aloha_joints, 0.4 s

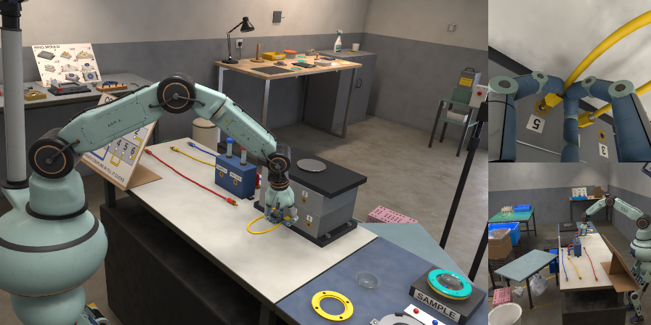R joints 37 50 73 17 45 -146, 535 -369 901, 21 2 -98, -14 99 -1, 3, tips 0 -16 135, 3 3 132, -6 6 132. Torso joints 298. Base. Camera -357 -1106 1612, 63 66 -40, 74 -67 7
[0.647, 0.873, 1.269, 0.303, 0.777, -2.553, 0.02, 0.000, -0.016, 0.135, 0.003, 0.003, 0.132, -0.006, 0.006, 0.132, 0.298, 0.000, 0.000, 0.000]

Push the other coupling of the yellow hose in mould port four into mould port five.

[0.637, 0.891, 1.235, 0.295, 0.789, -2.535, 0.07, 0.000, 0.005, 0.118, -0.019, -0.011, 0.109, 0.014, -0.007, 0.112, 0.298, 0.000, 0.000, 0.000]
